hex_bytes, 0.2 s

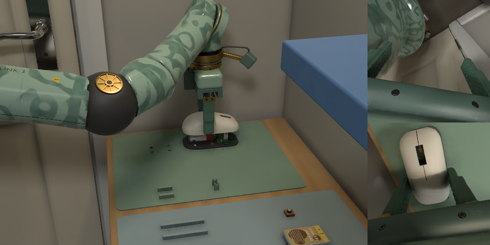R 35 424 831, 0 100 0, 13 0 -99, 57. L -924 729 602, 2 100 7, -81 -2 59, 110. Camera 1256, -1 46 89, 100 2 0

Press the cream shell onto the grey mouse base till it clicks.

80182286C80080080083C800800800800800800000
